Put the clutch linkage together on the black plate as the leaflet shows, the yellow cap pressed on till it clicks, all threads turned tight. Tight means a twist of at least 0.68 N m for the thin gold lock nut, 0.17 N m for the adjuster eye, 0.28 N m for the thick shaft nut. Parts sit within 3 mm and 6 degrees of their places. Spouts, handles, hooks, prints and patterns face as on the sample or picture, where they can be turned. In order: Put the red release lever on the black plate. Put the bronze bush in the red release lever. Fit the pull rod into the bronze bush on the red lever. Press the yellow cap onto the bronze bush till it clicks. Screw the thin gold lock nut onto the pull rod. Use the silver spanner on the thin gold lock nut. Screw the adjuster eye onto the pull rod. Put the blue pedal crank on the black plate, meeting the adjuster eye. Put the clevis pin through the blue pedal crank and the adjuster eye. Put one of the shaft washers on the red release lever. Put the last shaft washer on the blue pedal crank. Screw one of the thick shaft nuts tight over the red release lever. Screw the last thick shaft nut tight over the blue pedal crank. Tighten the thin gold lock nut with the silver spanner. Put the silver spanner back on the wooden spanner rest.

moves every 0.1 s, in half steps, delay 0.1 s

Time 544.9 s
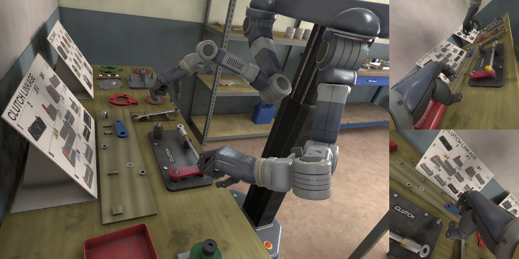C531 R486594446486599494410484460027t516518606i516576608m506544574r490540566l478539560e588573465 L527601364461588527574547451040t515481624i524426625m506425625r490460566l478460559e608595391

L501498502
hold
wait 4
R502500504
R502504506503500501500
R506510508505500502500
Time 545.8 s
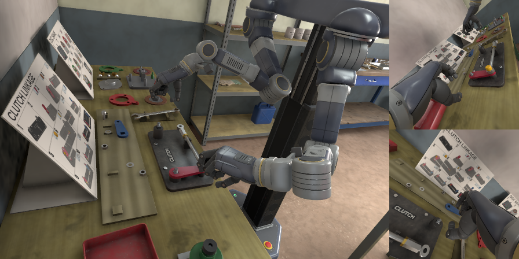C531 R486594446486599494410484460027t516518606i516576608m506544574r490540566l478539560e588573465 L527601364462589526574547451040t515481624i524426625m506425625r490460566l478460559e608595391

R509518511510498503500
R511524517513498505500
R512528523516498508500
R511530528520496511500e516538543
R509530533523494514500e515544552
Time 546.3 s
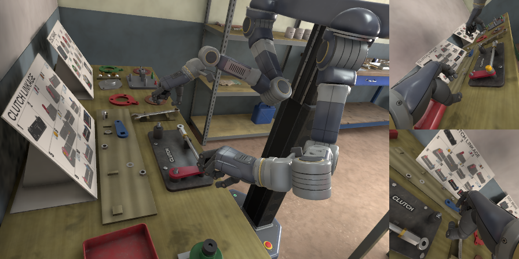C531 R488600451480598506411485457027t516518606i516576608m506544574r490540566l478539560e593580473 L527601364462589526574547451040t515481624i524426625m506425625r490460566l478460559e608595390

R504528537527494517500e514544559 L501496502
R499522539528492521500e510544567
R495514541530490525500e505544576
R488506539529488529500e497544583
R483496533526484531500e488542587
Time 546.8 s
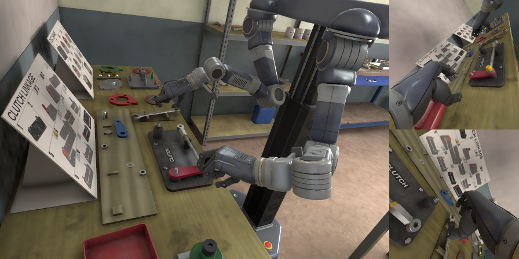C531 R487606460463589526417481447027t516518606i516576608m506544574r490540566l478539560e595590488 L527600364462589526574547451040t515481624i524426625m506425625r490460566l478460559e608595390

R480492521521482530500e478538589
R481494506512480525500e465534590
R480500493501476519500e454528588
R478502483495474513500e442524584
R475500480490478508500e430516576
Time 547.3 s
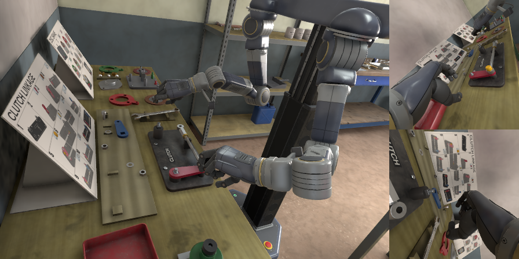C531 R481605464437572529435471430027t516518606i516576608m506544574r490540566l478539560e588600513 L527601364462588526574547451040t515481624i524426625m506425625r490460566l478460559e608594390

R471502492488486498500
R464512517488498486500e414502555
R460522540489514472500e417498536
R464518543488522466500e419494518
R471508540487524464500e425490507
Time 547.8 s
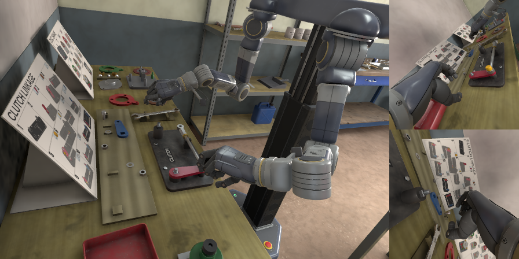C531 R470608466444581518434469431027t516518606i516576608m506544574r490540566l478539560e563602529 L527601364462589526574547451040t515481624i524426625m506425625r490460566l478460559e608595390

R479496528486524465500e429486497
R486484512484520467500e433484489
R493476499483516470500e437484483
R498472490484514472500e443484478
R505468485483510475500e451484475
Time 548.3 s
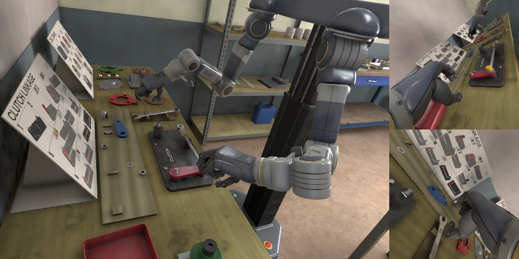C531 R467606469475596513416485449027t516518606i516576608m506544574r490540566l478539560e545598526 L527601364462589526574547451040t515481624i524426625m506425625r490460566l478460559e608595390

R508468482484508476500e458484476
R509470481487504479500e464484476
R511472480489502483500e472486479
R511478485490502487500e480490482
R509484490494502492500
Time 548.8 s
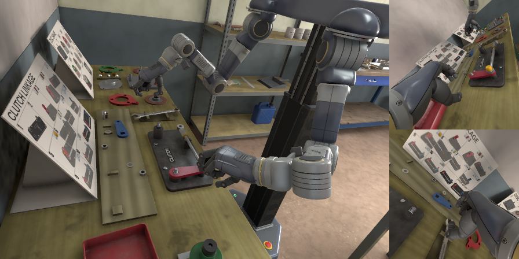C531 R470598463495600502411496454027t516518606i516576608m506544574r490540566l478539560e537594520 L527600364462589526574547451040t515481624i524426625m506425625r490460566l478460559e608595390

R505490496496500495500
hold
R501498502
hold
hold
R494508500
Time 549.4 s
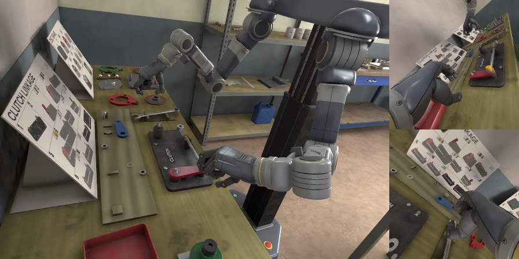C531 R471597462499600499411498454027t516518606i516576608m506544574r490540566l478539560e536594519 L527600364462589526574547451040t515481624i524426625m506425625r490460566l478460559e608595390

R486518497
R471530492
R457540485
R444548480
R437554478
